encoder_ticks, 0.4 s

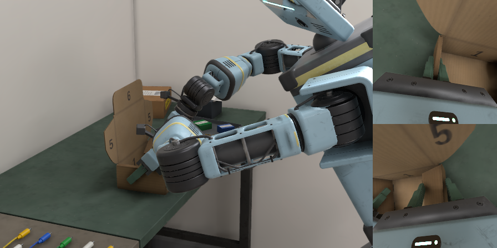R joints 120 34 -101 99 59 -54 72, 630 -109 63, 53 23 -82, 13 -97 -19, 51. L joints 104 27 -89 101 29 -77 81, 625 97 37, 70 2 -71, 1 -100 -1, 8. Torso joints 337. Base. Camera -55 1475 680, 34 -89 -30, -94 -35 -1
3419,2438,894,3170,2719,1436,2872,51,3230,2361,1035,3200,2375,1171,2975,8,337,0,0,2048

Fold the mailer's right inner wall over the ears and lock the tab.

3401,2381,832,3218,2448,1270,3094,24,3225,2359,1023,3199,2348,1167,2982,0,337,0,0,2048
